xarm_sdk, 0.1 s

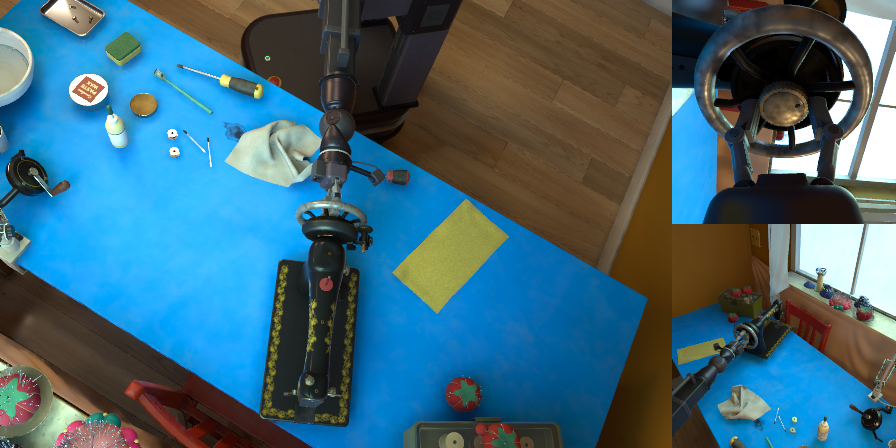R 306 803 182, 33 95 -1, -18 8 98, 41. Camera 564 1207 1250, -23 -33 -92, -95 26 14
arm.set_servo_cartesian([305.9, 802.9, 182.3, 90.8, 11.1, 161.2])
arm.set_gripper_position(496)

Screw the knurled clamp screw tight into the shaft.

arm.set_servo_cartesian([306.4, 801.8, 183.4, 90.3, 10.9, 160.8])
arm.set_gripper_position(362)
